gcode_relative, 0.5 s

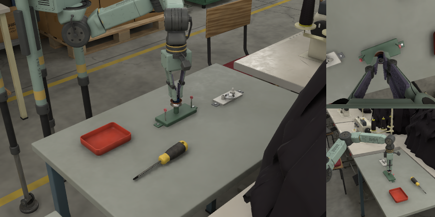R 731 -167 91, 0 0 -100, -67 -75 0, 12. Base. Camera 1233 -1251 725, -39 77 -50, 90 44 -2

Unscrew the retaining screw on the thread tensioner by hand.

G91 G1 X-0.2 Y0.7 Z0.1 A0.1 B0.1 C57.4 S8.5
